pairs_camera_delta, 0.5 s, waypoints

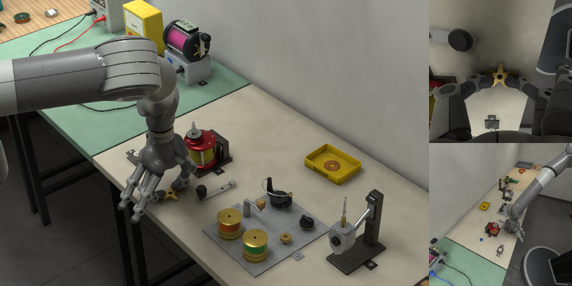R -115 125 1776, 5 80 60, -80 39 -46, 19, tips 0 -25 157, 30 114 166, 0 18 159, -30 113 166. Camera 1159, -4 -80 -60

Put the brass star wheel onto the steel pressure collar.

position x=+0 y=-18 z=-13 grip=-15 thumb thumb_x=+0 thumb_y=+10 thumb_z=-4 index index_x=+0 index_y=-15 index_z=+9 middle middle_x=+0 middle_y=-14 middle_z=-6 ring ring_x=+0 ring_y=-15 ring_z=+10
